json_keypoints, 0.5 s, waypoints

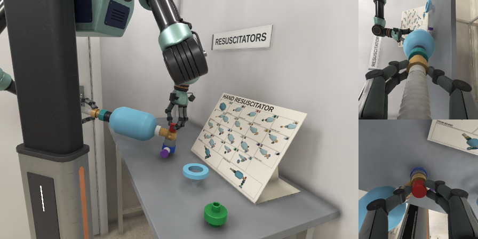R 235 -277 138, -3 15 -99, -49 -86 -12, 26, tips 0 -21 144, 12 20 146, -12 22 146. L 194 99 153, 24 -96 -15, -14 12 -98, 31, tips 0 24 144, 12 -25 146, -12 -24 145. Base. Camera -614 -578 396, 92 30 -25, 32 -95 4
{"right": {"points": [239.0, -296.0, 256.5, 246.0, -257.8, 140.7, 223.6, -297.1, 135.3], "thumb": [0.0, -21.4, 144.2], "index": [11.5, 20.2, 145.6], "middle": [-11.5, 22.3, 145.8]}, "left": {"points": [165.5, 214.1, 171.5, 190.6, 102.2, 127.7, 197.7, 95.8, 178.3], "thumb": [0.0, 24.4, 144.4], "index": [11.5, -24.6, 145.6], "middle": [-11.5, -23.7, 145.4]}, "base": [0.0, 0.0, 0.000]}

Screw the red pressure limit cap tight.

{"right": {"points": [239.2, -300.4, 281.9, 249.8, -255.8, 167.0, 220.1, -307.9, 159.9], "thumb": [0.0, -28.8, 144.7], "index": [11.5, 27.7, 146.1], "middle": [-11.5, 28.5, 146.9]}, "left": {"points": [165.0, 214.6, 171.4, 191.3, 101.7, 135.6, 196.4, 97.4, 171.6], "thumb": [0.0, -14.5, 123.5], "index": [11.5, 9.2, 129.7], "middle": [-11.5, 8.1, 130.5]}, "base": [0.3, 0.1, 0.000]}
